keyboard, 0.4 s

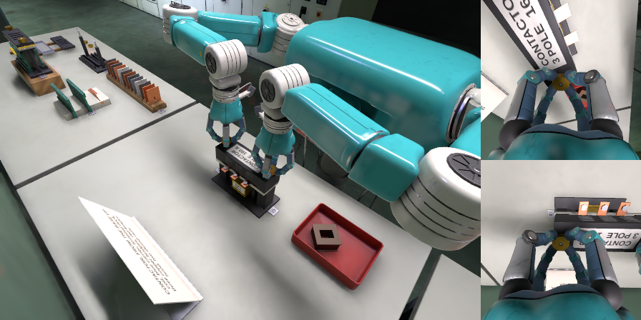R -24 441 528, 0 100 1, 3 1 -100, 20, tips 0 -16 123, 16 0 122, 0 17 123, -17 0 122. L 85 443 422, 0 100 0, 41 0 91, 20, tips 0 16 123, 17 0 123, 0 -17 123, -17 0 122. Base. Camera 588, 2 70 71, 100 -3 0

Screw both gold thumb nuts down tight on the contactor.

R> e50 j1 x15 L> e50 x15
